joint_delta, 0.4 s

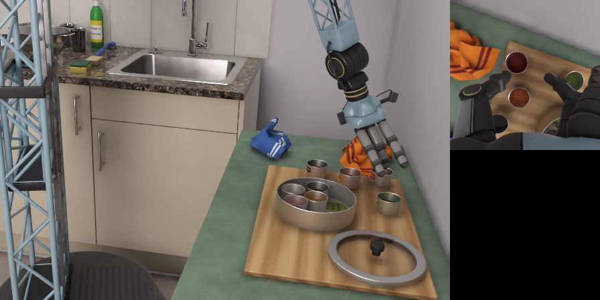R joints 28 78 7 79 39 0 28, 832 -301 107, 40 -7 -91, -9 -100 4, 68, tips 0 -41 176, 30 124 157, 0 50 179, -30 124 157. Torso joints 861. Camera 148 -1553 642, 19 91 -37, 98 -19 5

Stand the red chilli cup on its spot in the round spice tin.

R426537457452606440590500t500500500i500500500m500500500r500500500
